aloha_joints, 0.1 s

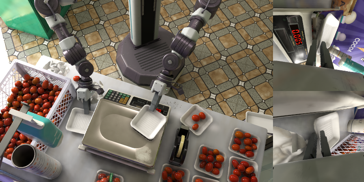R joints 69 86 -99 100 -22 -31 -146, 503 -593 10, 63 -30 -72, 57 -45 69, 13. L joints 83 -22 -90 41 -33 -12 -6, 657 -333 126, 50 -62 -61, 28 -55 79, 13. Torso joints 608. Camera 994 -534 1156, -40 16 -90, 41 91 -2
[1.443, -0.377, -1.573, 0.708, -0.577, -0.216, -0.101, 0.13, 1.208, 1.505, -1.723, 1.749, -0.377, -0.537, -2.554, 0.13, 0.608]

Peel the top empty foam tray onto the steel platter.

[1.455, -0.314, -1.553, 0.842, -0.607, -0.277, -0.063, 0.21, 1.222, 1.535, -1.706, 1.798, -0.416, -0.553, -2.542, 0.21, 0.608]
